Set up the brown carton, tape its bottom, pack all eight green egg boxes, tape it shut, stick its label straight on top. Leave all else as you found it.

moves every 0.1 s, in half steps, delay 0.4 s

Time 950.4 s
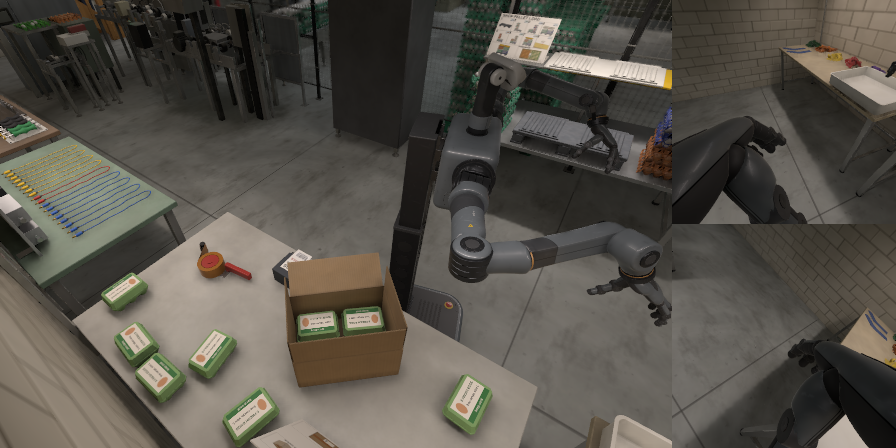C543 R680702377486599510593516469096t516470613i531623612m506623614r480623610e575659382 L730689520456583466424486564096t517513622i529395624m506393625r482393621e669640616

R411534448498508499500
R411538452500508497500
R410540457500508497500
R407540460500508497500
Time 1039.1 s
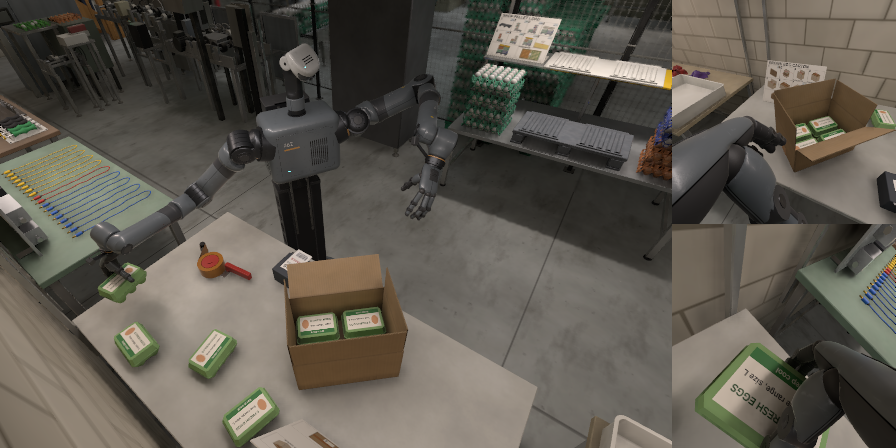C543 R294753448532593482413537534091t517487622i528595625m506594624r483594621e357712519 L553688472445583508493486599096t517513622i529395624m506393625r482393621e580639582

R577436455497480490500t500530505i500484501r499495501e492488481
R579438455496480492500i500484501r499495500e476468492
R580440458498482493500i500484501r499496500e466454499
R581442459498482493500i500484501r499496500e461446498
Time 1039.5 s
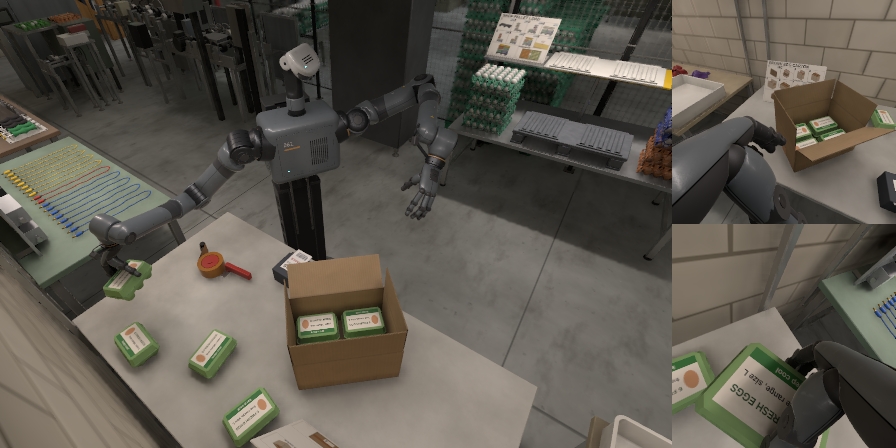C543 R310738439541590487412543519091t517487622i528595625m506594624r483594621e357711515 L553688472445583508493486599096t517513622i529395624m506393625r482393621e580639582

R584444458496482492500i500484501r499495500e462442494
R587444458496482492500i500484501r499495500e466436489
R587446458498480493500t500529505i500484501r499495500e468430483
R589448459498480493500i500484501r499495501e470422480
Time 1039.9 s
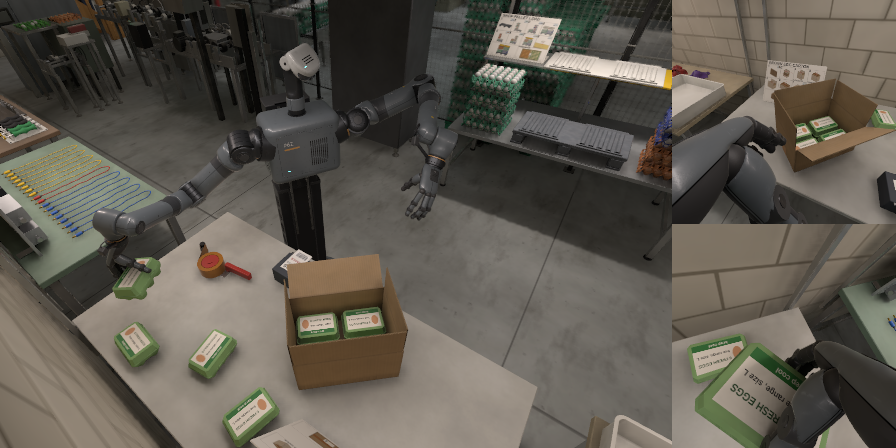C543 R327725429547588491412547506091t517487622i528595625m506594624r483594621e353705513 L553688472445583508493486599096t517513622i529395624m506393625r482393621e580639582

R590450460495482494500i500484501r499495501e474416478
R592452462495482494500i500484501r499495500e481410473
R591454463496482495500i500484501r499496500e491422466
R593454463496482495500i500484501r499496500e502442454
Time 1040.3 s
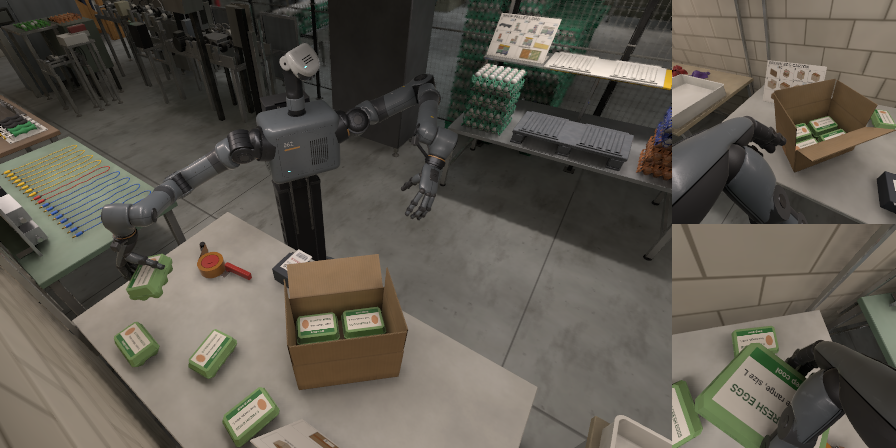C543 R345714421551586497414551493091t517487622i528595625m506594624r483594621e345692511 L553688472445583508493486599096t517513622i529395624m506393625r482393621e580639582

R596458462496482495500i500484501r499495500
R596460462495482494500i500484501r499495500
R597460465495482494500i500484501r499495500
R595462467495482496500i500484501r499495501
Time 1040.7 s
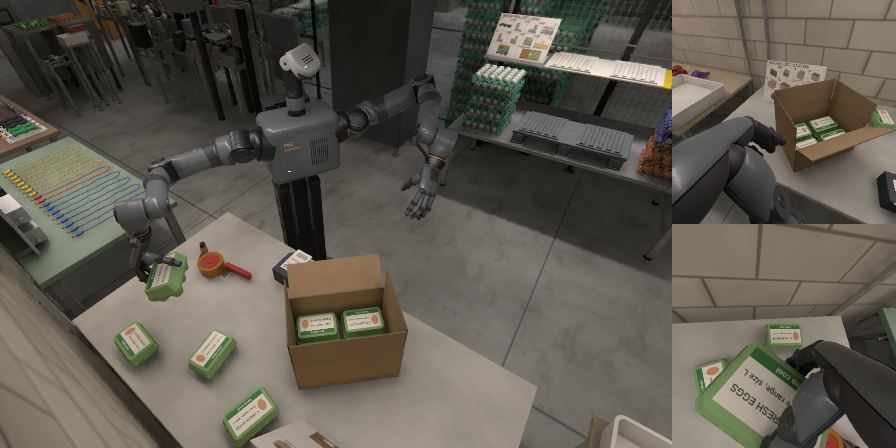C543 R365705414554584503418553480091t517487622i528595625m506594624r483594621e341674505 L553688472445583508493486599096t517513622i529395624m506393625r482393621e580639582

R590466470495482496500i500483501r499495501e525444451
R586470472495482496500i500483501r499495500e527450455
R581472476495484496500t500528505i500483501r499496500e526460459
R575474477494486495500i500483501r499496500e525500454
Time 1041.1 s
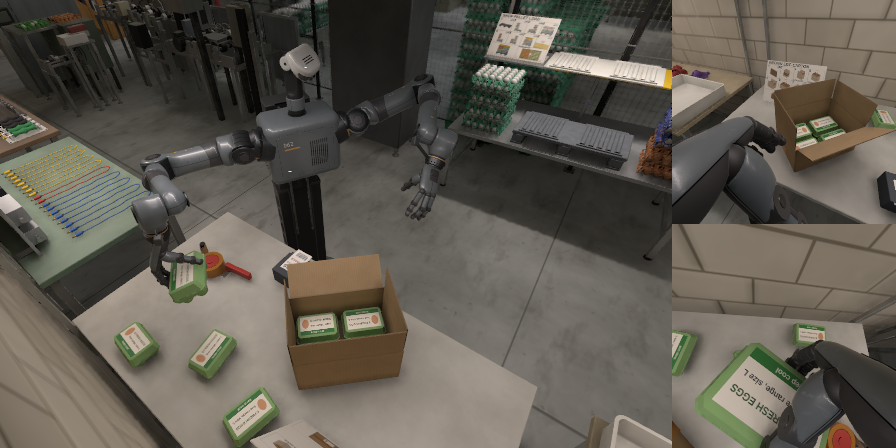C543 R386698406556582509423555468091t517487622i528595625m506594624r483594621e344663494 L553689472445583508493486599096t517513622i529395624m506393625r482393621e580639582

R575478477494486495500i500483501r499495500
R587482478495484496500i500483501r499495500
R598482477494480498500i500483501r499495500
R607482478494478498500i500483501r499495501
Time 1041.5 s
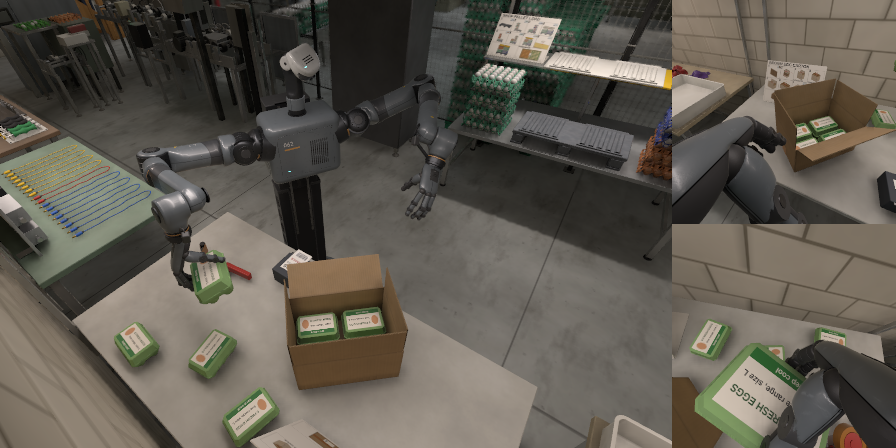C543 R405692401555582515429555457091t517487622i528595625m506594624r483594621e350652484 L553688472445583508493486599096t517513622i529395624m506393625r482393621e580639582

R607486481494478498500i501483501r499495501
R608490484494478498500i501483501r499495501
R605494487494478498500i501483501r499496500
R606498490493476500500i501483501r499496500
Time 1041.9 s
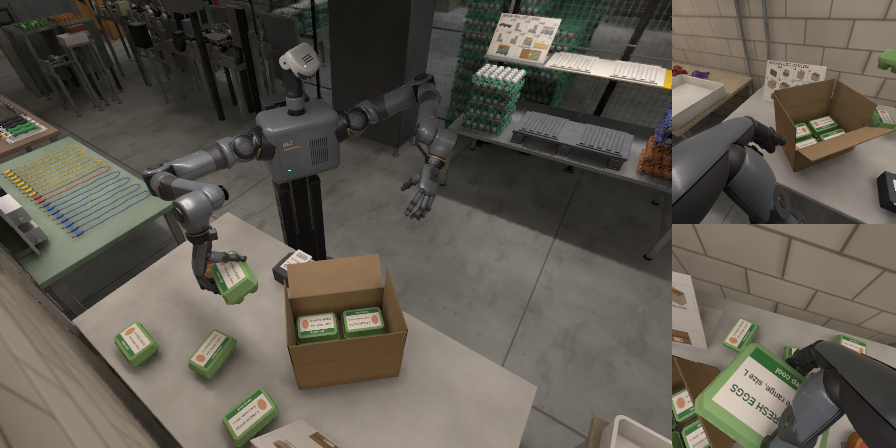C543 R423689397554582519436555446091t517487622i528595625m506594624r483594621e358661470 L553688472446583508493486599096t517513622i529395624m506393625r482393621e581638582

R606504493493476500500i501483501r498496500
R606508495493476500500i501483501r499496500
R605512497492474501500t500527505i501483501r499496500
R606518500492474501500i501483501r499495500
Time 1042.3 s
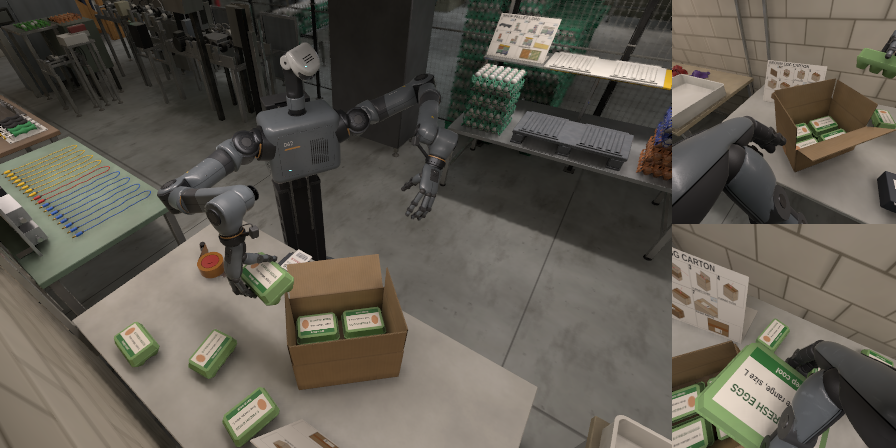C543 R447687393551582525446553434091t517487622i528595625m506594625r483594621e374667457 L553689472445583508493486599096t517513622i529395624m506393625r482393621e580638582

R603524503490472503500i501483501r499495500
R600530508490470503500i501483501r499495500
R599534512489470504500i501483501m499486499r499495500
R595538514488470506500i501483501m499486499r499495501
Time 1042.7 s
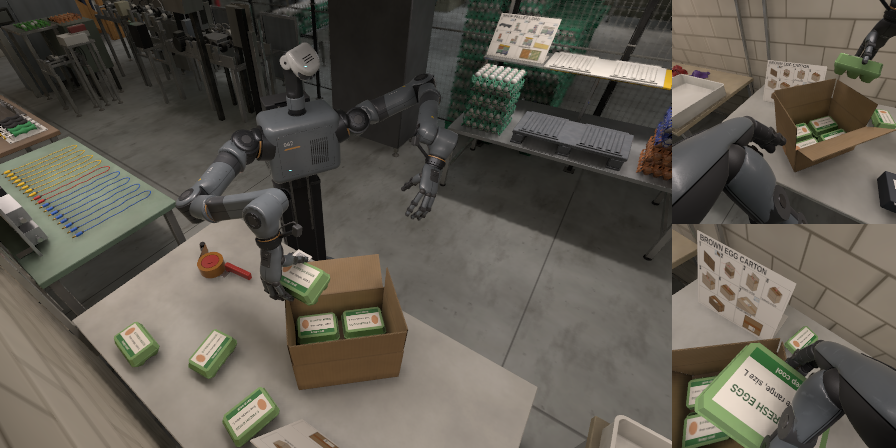C543 R470689392544585530460549423091t517487622i528595625m506594625r483594621e390669450 L553689472445583508493486599096t517513622i529395624m506393625r482393621e581638582

R588542516488468506500i501483501m499486499r499495501e559502495
R574546518487466508500i501483501m499486499r498495501e551510499
R561546519488468509500i501483501m499486499r498496500e544520505
R548542516488468509500i501483501m499486499r498496500
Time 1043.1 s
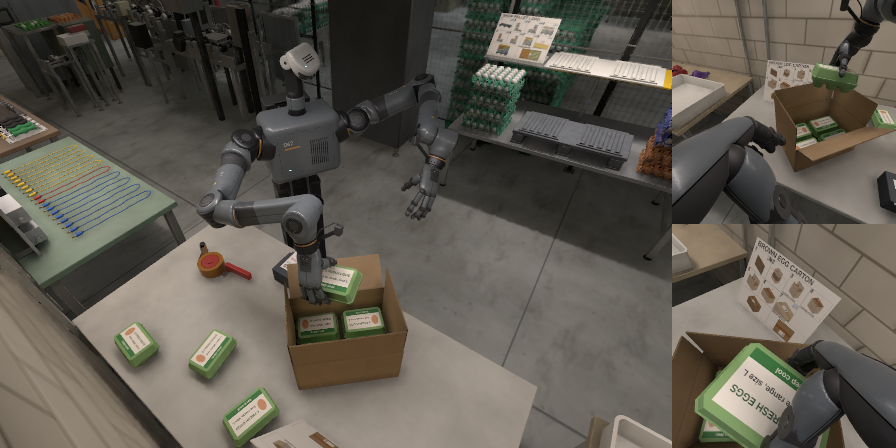C543 R492696394534588533477542412091t517487622i528595625m506594624r483594621e406671446 L553689472445583508493486599096t517513622i529395624m506393625r482393621e580638582

R535538514487470510500i501483501m499486499r498496500
R520526510488476509500i501483501m499486499r498496500
R510516507491482506500i501483501m499486499r498496500
R502506501495490504500i501483501m499486499r498496500
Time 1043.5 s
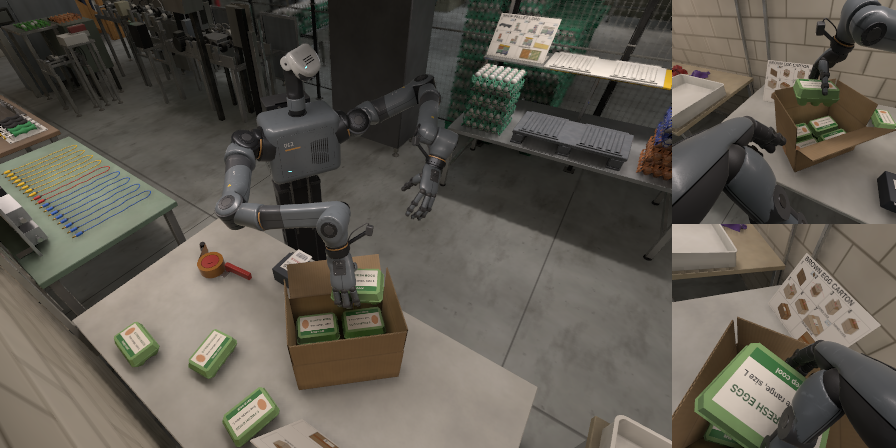C543 R509706398519593532497533406091t517487622i528595625m506594624r483594621e419673446 L553689472445583508493486599096t517513622i529395624m506393625r482393621e580639582

Ri501483501m499486499r498495500
Ri501483501m499486499r498495500
Ri501483501m499486499r498495501
Ri501483501m499486499r498495501
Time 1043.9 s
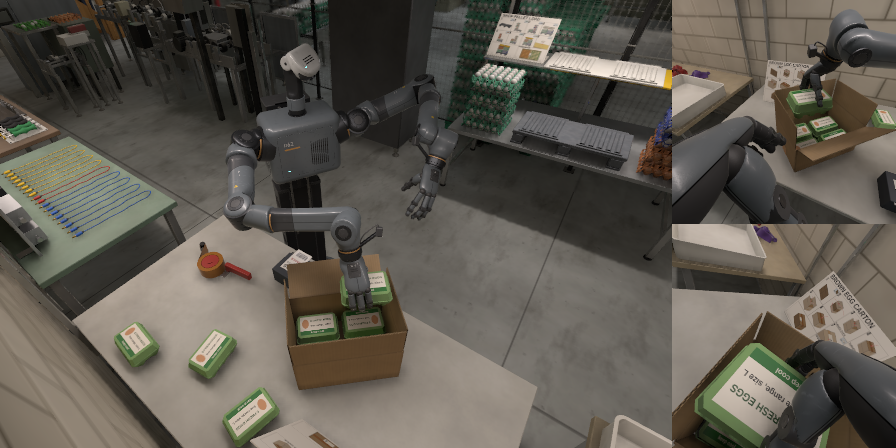C543 R514713400507596526513525404091t517487622i528595625m506594624r483594621e423674447 L553689472445583508493486599096t517513622i529395624m506393625r482393621e580639582

Ri501483501m499486499r498495501
Ri501483501m499486499r498496500
Rt501527505i501483501m499486499r498496500
Ri501483501m499486499r498496500
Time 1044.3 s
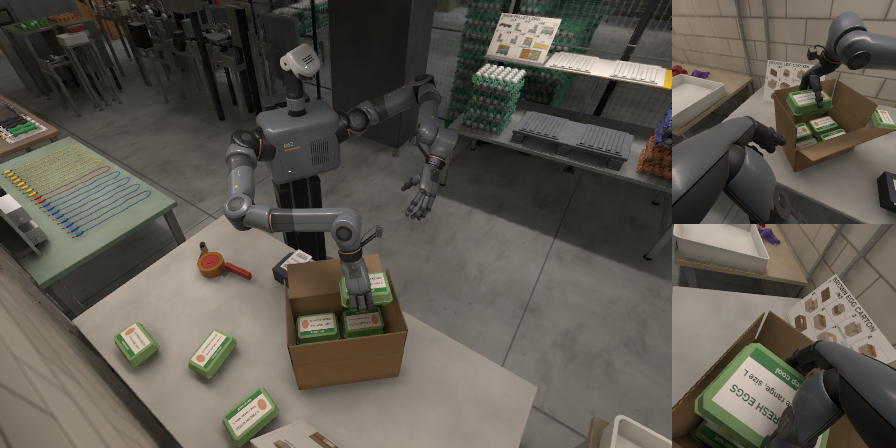C543 R514713400506596526514525404091t517487622i528595625m506594624r483594621e423674447 L553689472445583508493486599096t517513622i529395624m506393625r482393621e580639582

Ri501483501m499486499r498496500
Ri501483501m499486499r498496500
Ri501483501m499486499r498496500
Ri501483501m499486499r498496500
Ri501483501m499486499r498495500
Ri501483501m499486499r498495500
Ri501483501m499486500r498495501
Ri501484501m499486500r498495501
Ri501484501m499487500r498495500
Rt500527505i501483501m499486499r498496500
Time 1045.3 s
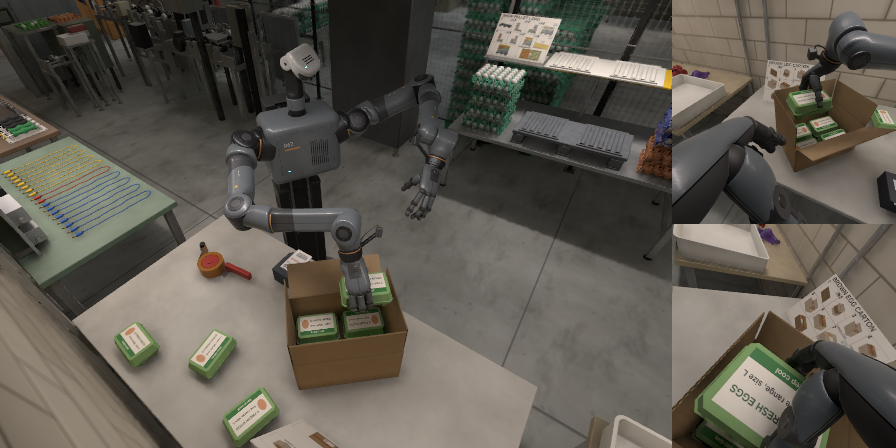C543 R514713400506596526514525404091t517486622i528595625m506594624r483593621e423674447 L553689472445583508493486599096t517513622i529395624m506393625r482393621e580639582

Ri501483501m499486499r498496500
Ri501483501m499486499r498496500
Ri501484501m499487499r498496500
Ri501484501m499487499r498496500
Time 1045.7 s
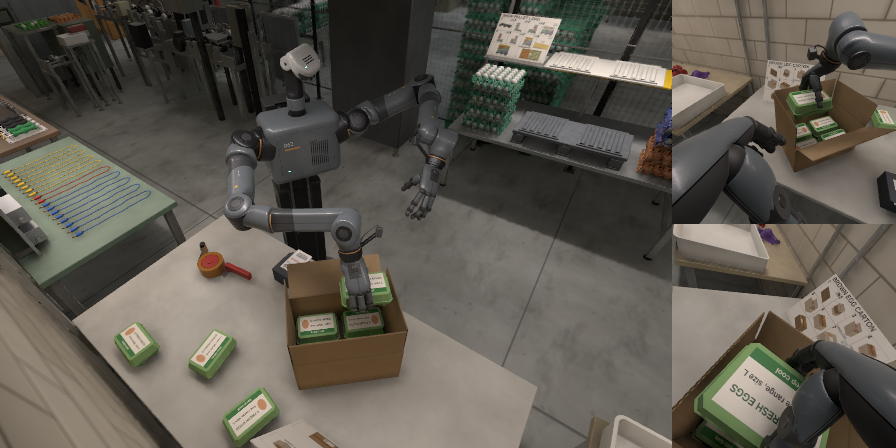C543 R514713400506596526514525404091t517486622i528595625m506594625r483593621e423674447 L553689472445583508493486599096t517513622i529395624m506393625r482393621e580639582

Ri501484501m499487499r498496500
Ri501484501m499487499r498495500
Ri501484501m499487499r498495501
Ri502484501m499487499r498495501
Ri502484501m499487499r498495500
Ri502484501m499487499r498497500
Ri502484501m499487499r498497500
Ri502484501m499487499r498496500
Rt500528505i502484501m499487499r498496500
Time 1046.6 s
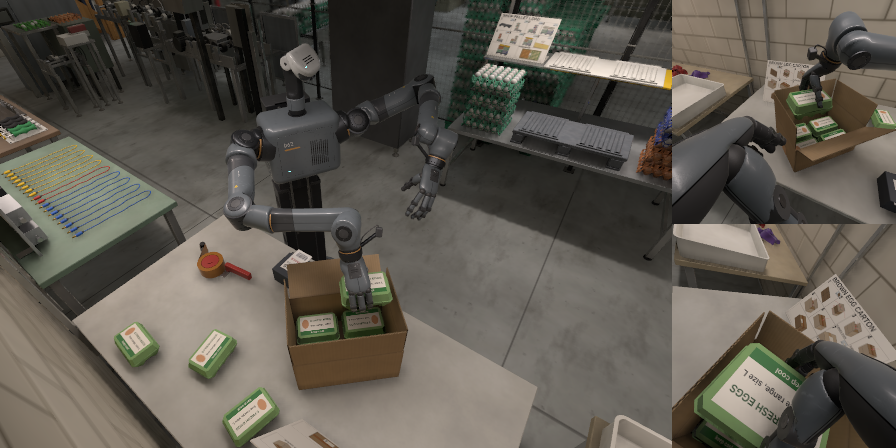C543 R514713400506596526514525404091t517486621i528594625m506593625r483593621e423674447 L553689472445583508493486599096t517513622i529395624m506393625r482393621e580639582

Ri502484501m499487499r498496500
Ri502484501m499487499r498495500
Ri502483501m499487499r498495501
Ri502483501m499487499r498495501
Ri502484501m499487499r498495501
Ri502484501m499487499r497496500
Ri502484501m499487499r497497500
Ri502483501m499487499r497497500
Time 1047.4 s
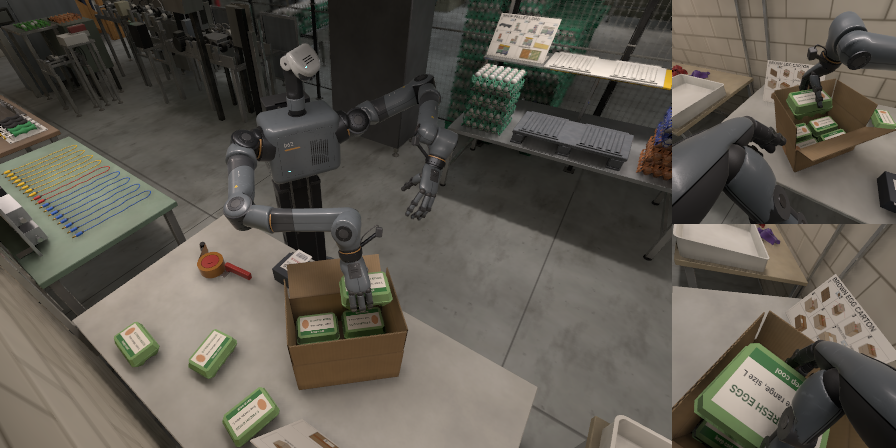C543 R514713400506596526514525404091t517486622i528594625m506594624r483593621e423674447 L553689472445583508493486599096t517513622i529395624m506393625r482393621e580639582

Ri502483501m499487499r497496500
Ri502483501m499486499r497496500
Ri502483501m499486499r497496500
Ri502484501m499487499r497496500
Ri502484501m499487499r497496500
Ri502483501m499487499r497495500
Ri502483501m499486499r497495501
Ri502483501m499486500r497495501
Ri502484501m499487500r497495501
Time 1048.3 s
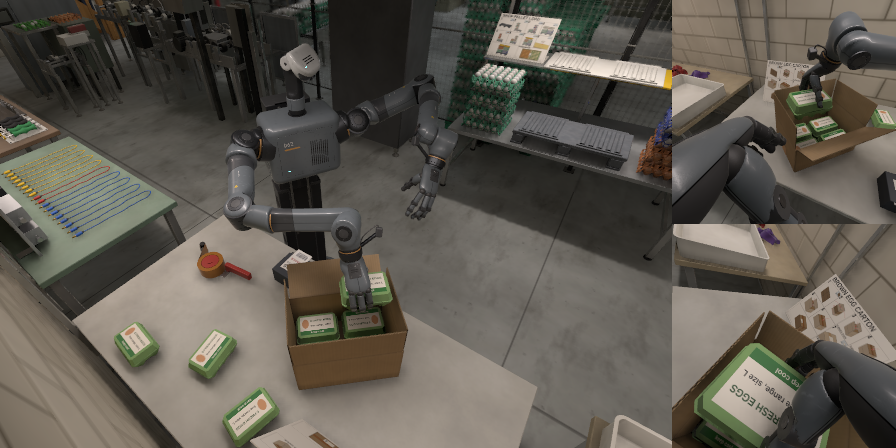C543 R514713400506596526514525404091t517486622i528594625m506594624r483593621e423674447 L553689472445583508493486599096t517513622i529395624m506393625r482393621e580639582

Ri502484501m499487499r497496500
Ri502483501m499486499r497497500
Ri502483501m499486499r497497500
Ri502483501m499486499r497496500
Ri502483501m499487499r497496500
Ri502483501m499487499r497496500
Ri502484501m499486499r497496500
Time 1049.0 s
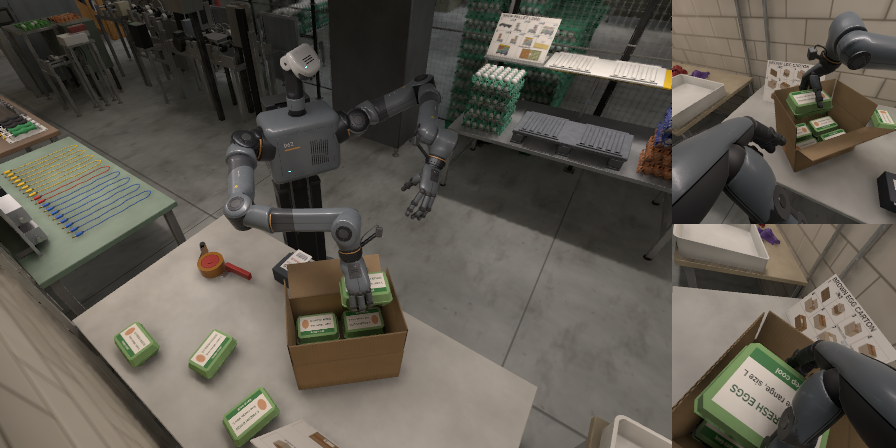C543 R514713400506596526514525404091t517486622i528594625m506594625r483593621e423674447 L553689472445583508493486599096t517513622i529395624m506393625r482393621e580639582

Ri502483501m499486499r497496500
Ri502483501m499486499r497495500
Ri502483501m499487499r497495501
Ri502484501m499487499r497495501
Ri502484501m499487499r497495501
Ri502484501m499487499r497496500
Ri502484501m499487499r497497500
Ri502484501m499487499r497497500
Ri502484501m499486499r497496500
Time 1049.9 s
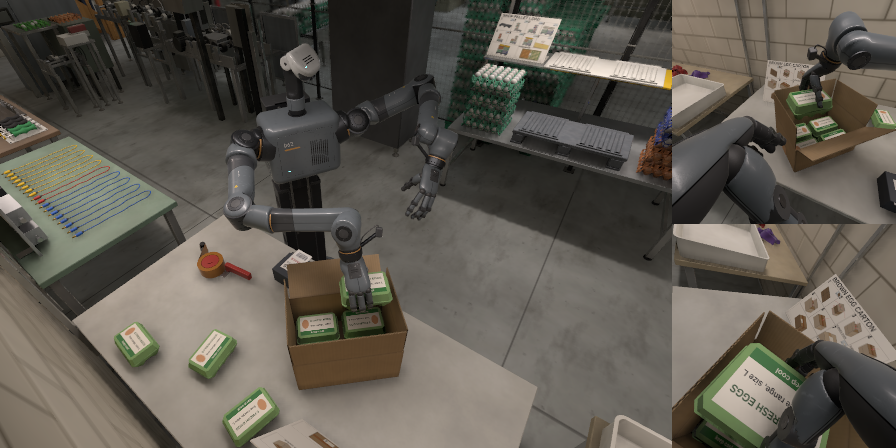C543 R514713400506596526514525404091t517486622i528594625m506594625r483593621e423674447 L553689472445583508493486599096t517513622i529395624m506393625r482393621e580639582

Ri502483501m499486499r497496500
Ri502483501m499486499r497496500
Ri502484501m499486499r497496500
Ri502484501m499486499r497496500
Ri502484501m499486499r497495500
Ri502483501m499486499r497495501
Ri502483501m499486499r497495501
Ri502484501m499486499r497495501
Ri502484501m499486499r497496500
Ri502484501m499486499r496497500
Ri502483501m499486499r496497500
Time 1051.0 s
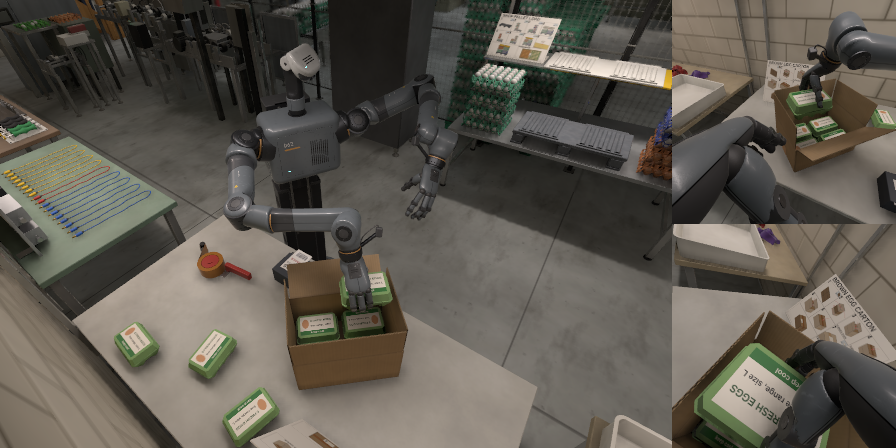C543 R514713400506596526514525404091t517486622i528594625m506594625r483593621e423674447 L553689472445583508493486599096t517513622i529395624m506393625r482393621e580639582

Ri502483501m499486499r496496500
Ri502484501m499486499r496496500
Ri502484501m499486499r496496500
Ri502484501m499486499r496496500
Ri502483501m499486499r497495500
Ri502483501m499486499r497495501
R500508503i502484501m499486499r497495501
R498540506i502484501m499486499r496495501
R497568508500498500500i502484501m499486499r496496500
R496578509i502483501m499486499r496497500
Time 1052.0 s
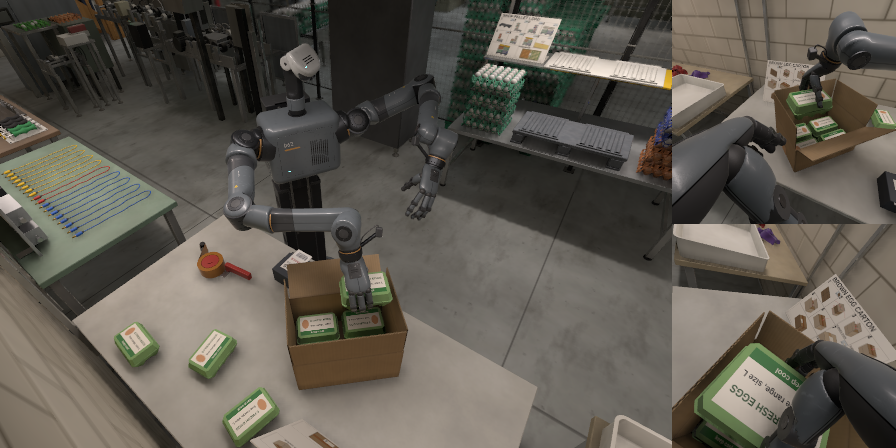C543 R514713400506596526514525404091t517486622i528594625m506594625r483593621e423674447 L553689472445583508493486599096t517513622i529395624m506393625r482393621e580639582

R499578512i502483501m499486499r496497500
R503582522i502484501m499486499r496496500e494534511
R506582525i502484501m499486499r496496500e499532512
R504574515i502484501m499486499r496496500e503530512
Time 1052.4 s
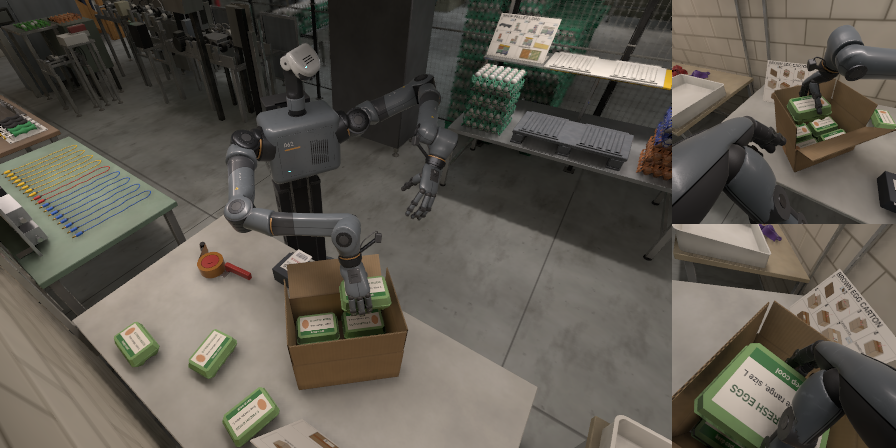C543 R513722401506596526515525404091t517486622i528594625m506594625r483593621e422678448 L553689472445583508493486599096t517513622i529395624m506393625r482393621e580639582

R501568506i502483501m499486499r496496500e506526512
R499566502i502483501m499486499r496495500
R498560499i502484501m499486499r496495501
R500548500t501527505i502484501m499486499r496495501
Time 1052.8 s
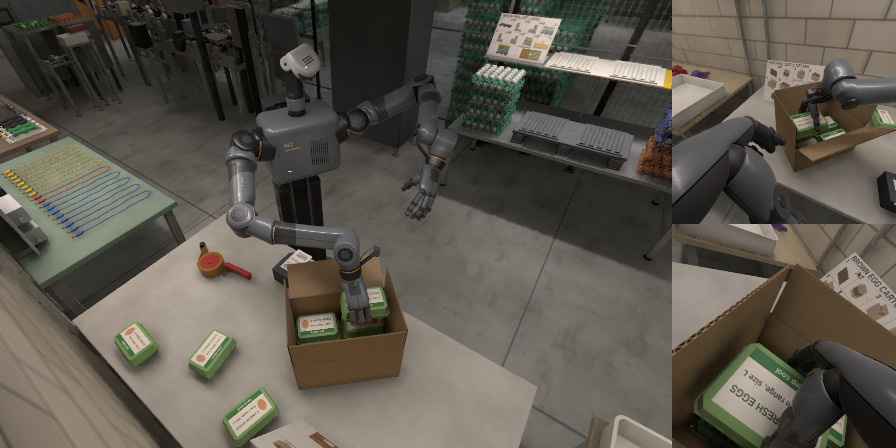C543 R514740405506596526515525404091t517486622i528594625m506594625r483593621e421686450 L553689472445583508493486599096t517513622i529395624m506393625r482393621e580639582

R499532502i502484501m499486499r496495501
R499512502i502484501m499486499r496496500
R497504500t500516504i501490501m499492500r498498500
Rt499503501i500499500m500499500r499500500
